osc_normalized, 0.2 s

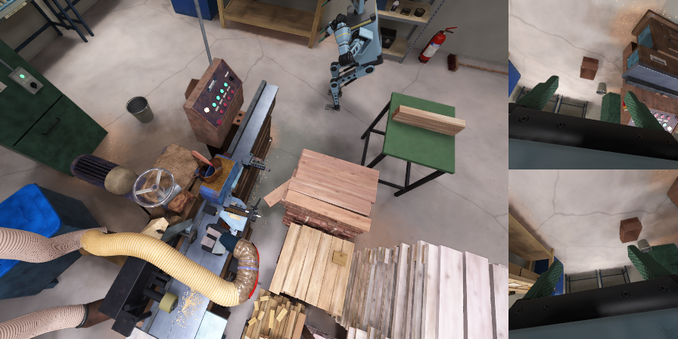R 462 -199 348, 61 -1 -79, 0 100 -1, 110. L 431 339 349, 61 0 -79, 0 100 0, 110. Base. Camera 552 2294 1614, 12 -39 -91, -97 -23 -2

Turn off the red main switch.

[0.000, 0.000, 0.000, 0.000, 0.000, 0.000, -1.00, 0.000, 0.000, 0.000, 0.000, 0.000, 0.000, -1.00, 0.157, 0.032, 0.023]
